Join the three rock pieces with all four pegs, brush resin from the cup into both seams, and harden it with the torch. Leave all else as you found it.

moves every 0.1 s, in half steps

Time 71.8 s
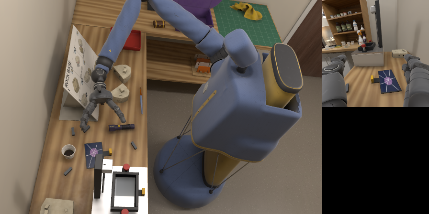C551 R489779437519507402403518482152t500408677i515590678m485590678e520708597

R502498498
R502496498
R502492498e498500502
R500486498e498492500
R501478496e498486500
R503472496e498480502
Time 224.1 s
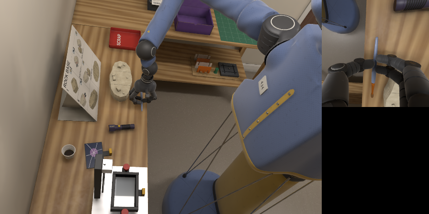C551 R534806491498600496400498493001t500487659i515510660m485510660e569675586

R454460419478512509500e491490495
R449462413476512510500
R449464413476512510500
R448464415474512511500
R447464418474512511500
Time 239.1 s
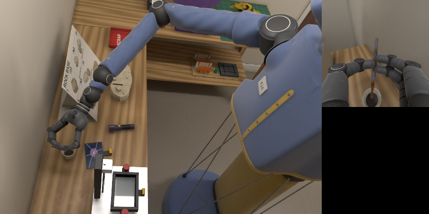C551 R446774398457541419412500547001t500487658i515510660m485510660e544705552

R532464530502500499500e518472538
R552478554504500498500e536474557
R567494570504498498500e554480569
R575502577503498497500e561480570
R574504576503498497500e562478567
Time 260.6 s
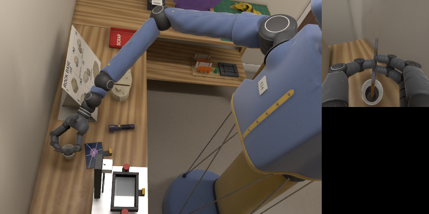C551 R447787400458541419411500546001t500487658i515510660m485510660e546712550

R502500499e502504499
R501482497e498494501
R500468494e494488502
R500468494e494488502
R500476494e496492500
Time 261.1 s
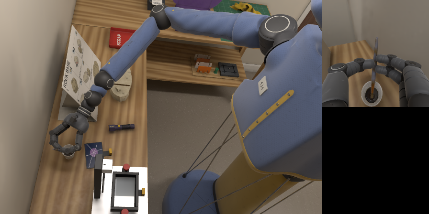C551 R447784400457542420412500547001t500487658i515510660m485510660e546710551

R500484496e497496499
R500486496e497498499
R502486495e497498499
R502486495e497496499
R501486497e497496499
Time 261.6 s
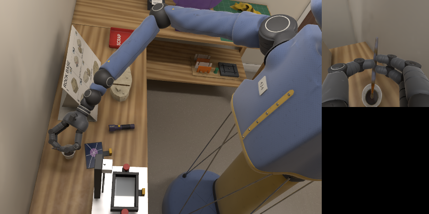C551 R447781399457542420412500547001t500487658i515510660m485510660e545708551

R501486497e500500500
R500486496498500501500e497498499
R502488495
R500486496
R500482496
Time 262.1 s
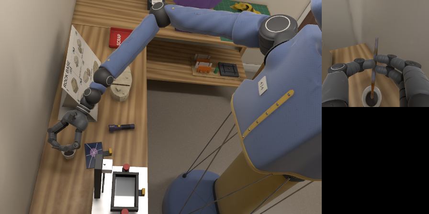C551 R446778399457541419412500547001t500487658i515510660m485510660e545707551

R501466493
R503454497
R521460526502500499500
R546476559504498498500e537472558
R561490581504498498500e551470572
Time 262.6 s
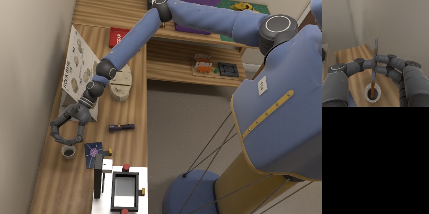C551 R451770405458542420412500547001t500487658i515510660m485510660e549702559

R565496586504500498500e561474575
R568502587504500498500e564474573
R568502587e567472570
R566504588503498497500
R564504588503498497500
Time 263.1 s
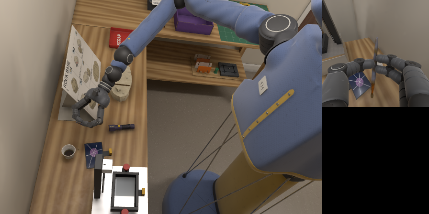C551 R468771429458545421412500547001t500487658i515510660m485510660e566694578

R562502589504498498500
R561502592504500498500e574462559
R558502595504500498500
R556502594504498498500
R552502595503498497500
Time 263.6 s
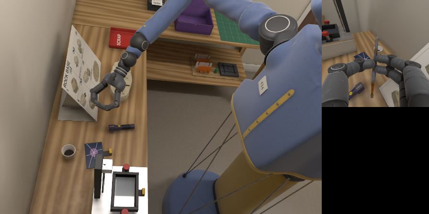C551 R483772452458548423412499547001t500487658i515510660m485510660e587685594

R547502589503498497500
R527500556504500498500
R509500518502500499500
R501500497
hold
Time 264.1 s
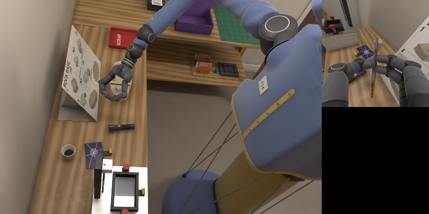C551 R491773467460550424412500547001t500487658i515510660m485510660e597680599

hold
hold
R507496506
R519498542502500499500
R533500581504500498500e554460526
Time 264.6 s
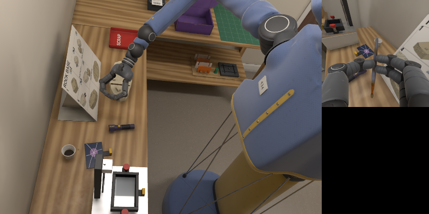C551 R492773471460551424412500547001t500487658i515510660m485510660e600678601

R539502601504500498500
R536502604504500498500
R532502604
R526502606504498498500
R526502606506498498500
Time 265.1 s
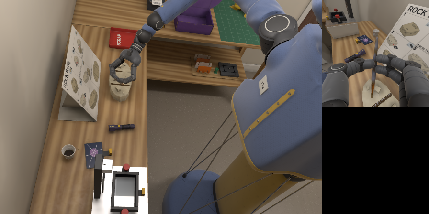C551 R501774499461554425411499546001t500487658i515510660m485510660e617667607

R523502603
R523500592503500497500
R519502579
R514508550502500499500
R509516527
